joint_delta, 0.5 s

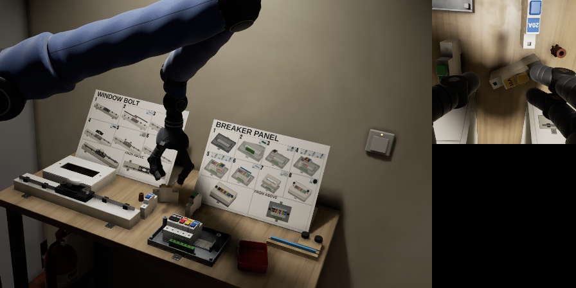R joints 15 117 -44 128 -53 4 57, 375 -661 116, 1 1 -100, 51 86 1, 55, tips 0 -39 176, 15 39 178, -15 38 178. Torso joints 757. Base. Camera -966 -582 829, 90 -15 -40, -12 -99 9

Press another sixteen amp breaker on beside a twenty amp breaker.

R477474539492481489434499t500500500i500500500m500499499
